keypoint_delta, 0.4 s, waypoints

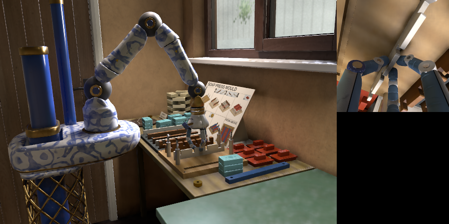R 116 427 1202, 2 100 -4, -33 4 94, 16, tips 0 -16 146, 14 8 146, -14 9 147. Base. Camera 468, -1 21 98, 100 4 0

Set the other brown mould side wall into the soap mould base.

R499483506501500495498501503t500500500i500500500m499500500 B500500500
